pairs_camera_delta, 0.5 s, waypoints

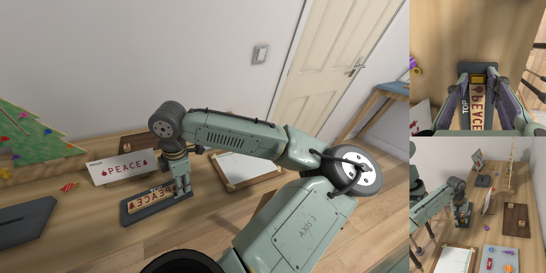R -79 156 456, 0 78 63, 45 56 -70, 37. Base. Camera 445, 0 -78 -63

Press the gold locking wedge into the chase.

position x=+9 y=+0 z=-24 rotation rx=+0.0 ry=+0.0 rz=-0.1 | base forward=-1 left=+0 turn_left=+0.0
